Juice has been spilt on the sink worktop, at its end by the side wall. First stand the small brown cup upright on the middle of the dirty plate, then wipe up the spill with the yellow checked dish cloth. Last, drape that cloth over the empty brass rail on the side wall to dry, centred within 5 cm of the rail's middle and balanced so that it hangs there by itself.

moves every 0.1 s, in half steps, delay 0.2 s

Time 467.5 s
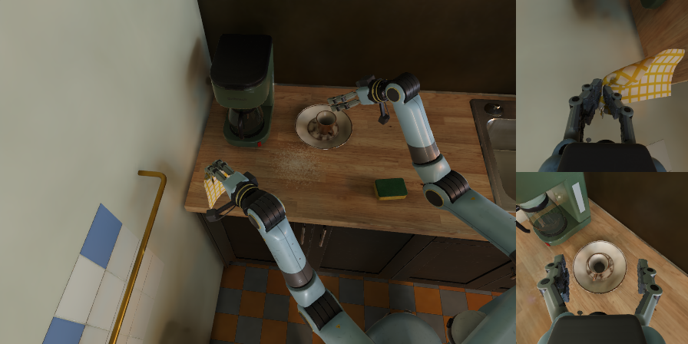C558 R556709449451566557576500565104e619723367 L457694373438531572520595477003e524736289

L495456467501490502500
L492414436501480502500
L490384414501474502500
L488388415501472502500
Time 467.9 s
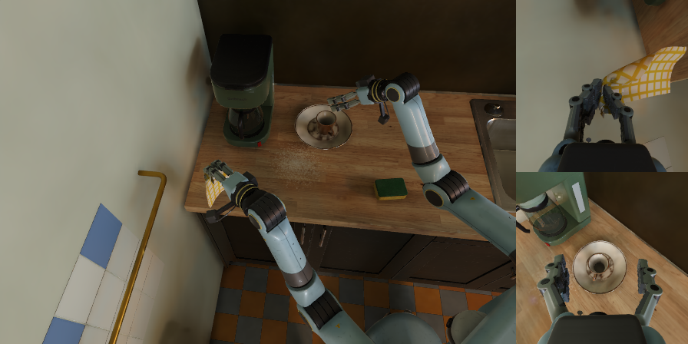C558 R556710449451566557576500565104e619723367 L456689369435530570520595478003e523735289

L486390416501472502500
L486390416501472502500
L490388414502472503500
L490388414502472503500
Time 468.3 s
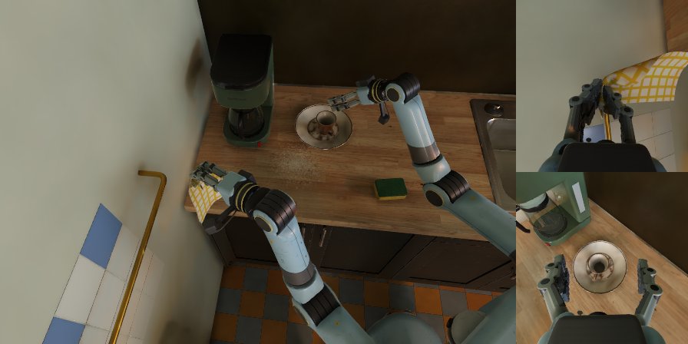C558 R556710449451566557576500565104e619723367 L454667353423529557523596482003e520723291

L488390415501474502500
L486392416501474502500
L483398415501474502500
L478406419502474503500
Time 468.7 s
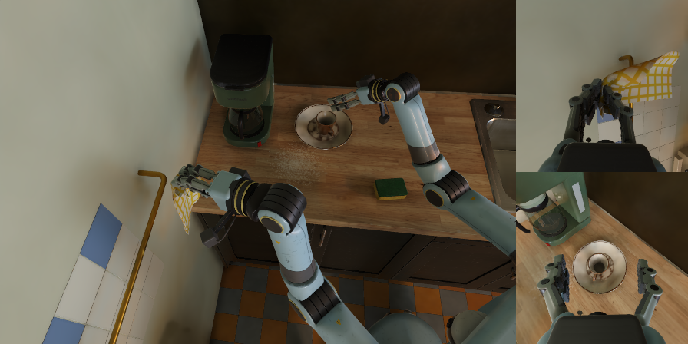C558 R556709449451566557576500565104e619723367 L451645336414528542525596487003e517707291

L470418420502476503500
L460428423501478502500
L453442428501480502500
L448452434501482502500
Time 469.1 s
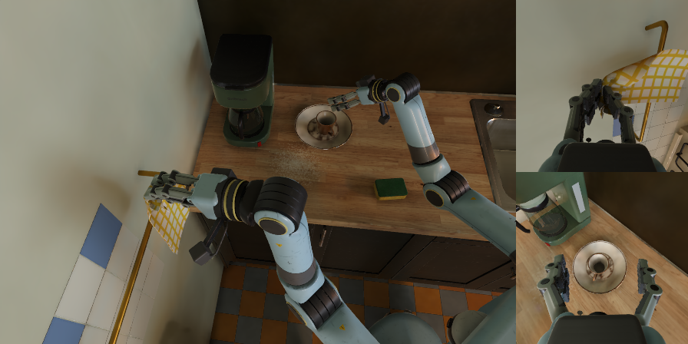C558 R556709449451566557576500565104e619723367 L446627320407526527525596493003e515690288

L441466443501486502500
L437474450501488502500
L438484466501490502500
L446492483
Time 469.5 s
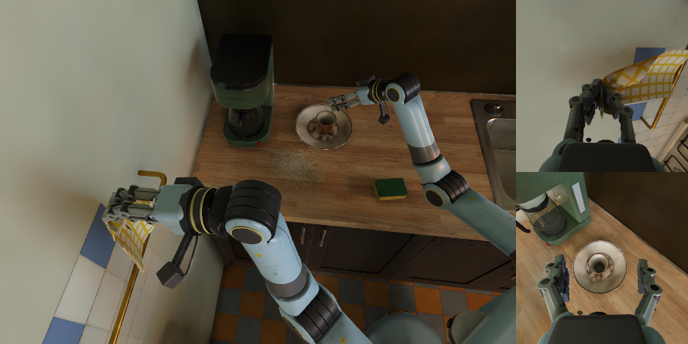C558 R556709449451566557576500565104e619723367 L435618307405526516526596496003e512678280

L468496495
hold
hold
hold
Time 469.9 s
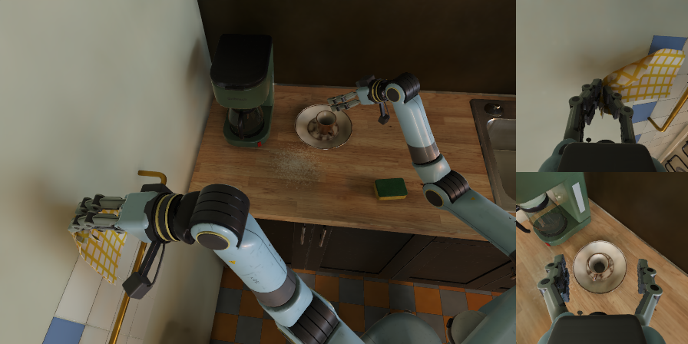C558 R556709449451566557576500565104e619723367 L425617304404526513526597497003e510673275

hold
hold
hold
hold
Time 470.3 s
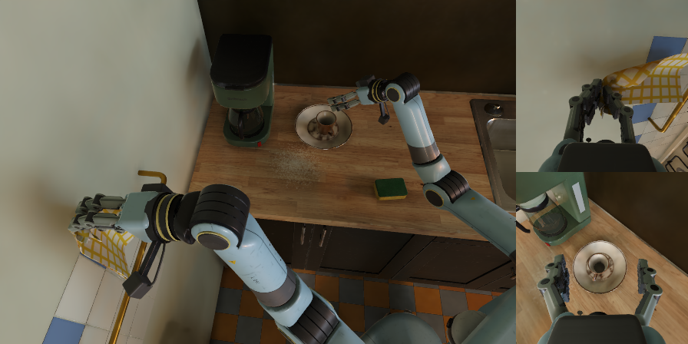C558 R556709449451566557576500565104e619723367 L426617304404526513525597497003e510673275

hold
hold
hold
hold
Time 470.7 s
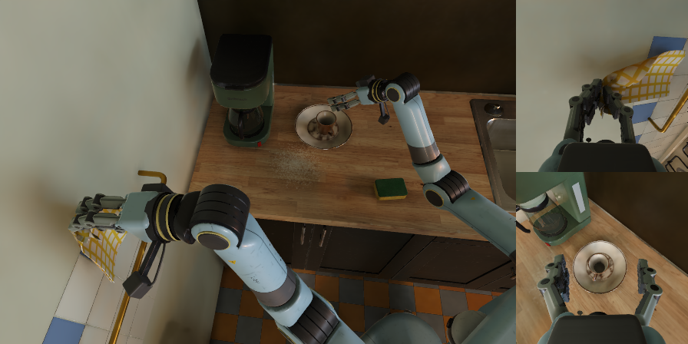C558 R556709449451566557576500565104e619723367 L426617304404526513525597497003e510673275

hold
hold
hold
hold
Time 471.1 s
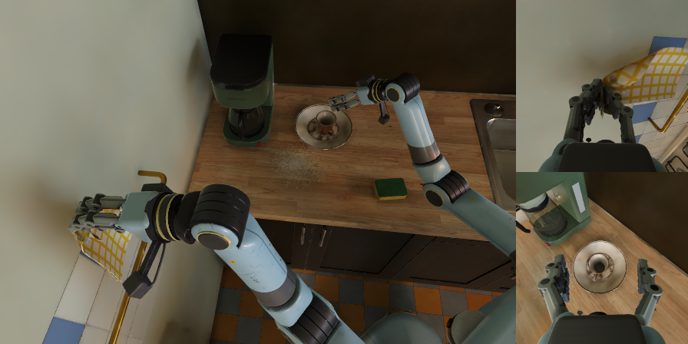C558 R556709449451566557576500565104e619723367 L426617304404526513525597497003e510673275

hold
hold
hold
hold
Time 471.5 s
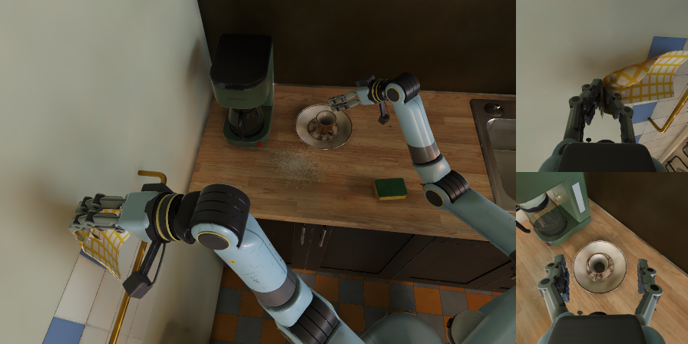C558 R556709449451566557576500565104e619723367 L426617304404526513525597497003e510673275

hold
hold
hold
hold
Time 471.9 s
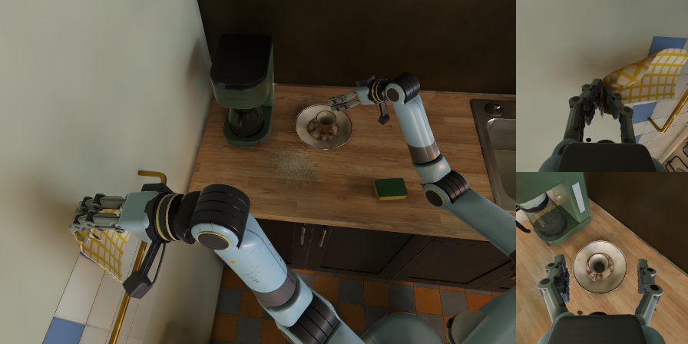C558 R556709449451566557576500565104e619723367 L426617304404526513525597497003e510673275

hold
hold
hold
hold
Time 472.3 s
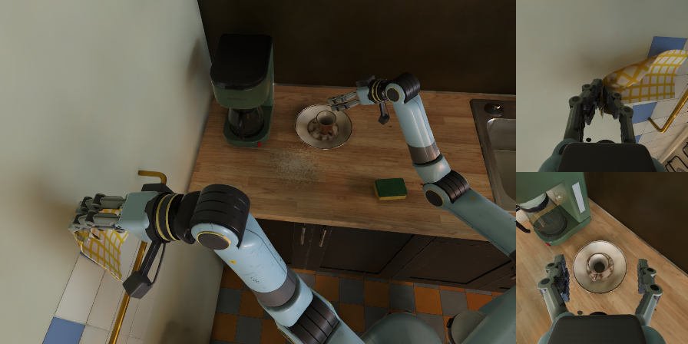C558 R556709449451566557576500565104e619723367 L426617304404526513525597497003e510673275

hold
hold
hold
hold
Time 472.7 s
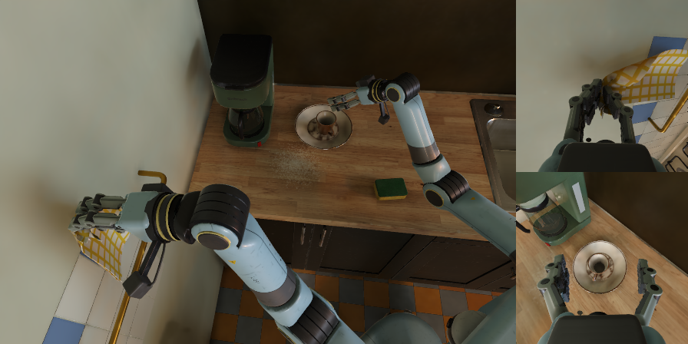C558 R556709449451566557576500565104e619723367 L426617304404526513525597497003e510673275

hold
hold
hold
hold
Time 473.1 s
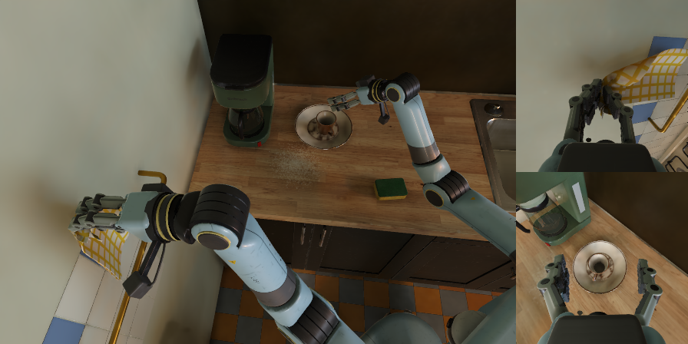C558 R556709449451566557576500565104e619723367 L426617304404526513525597497003e510673275

L499502498
L486514500
L471528502
L465542501
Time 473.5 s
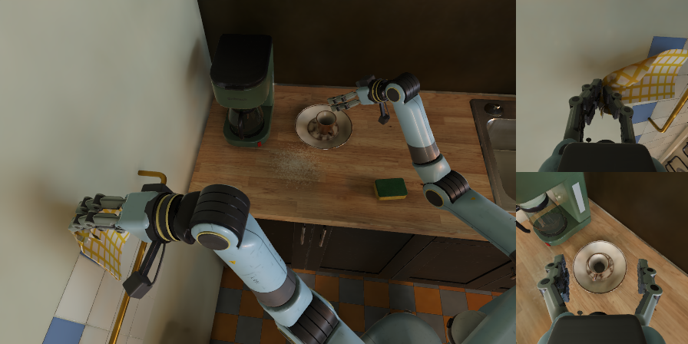C558 R556709449451566557576500565104e619723367 L425617304404526513525597497003e510673275

L469552501
L481560500498500501500
L490570499
L496578498
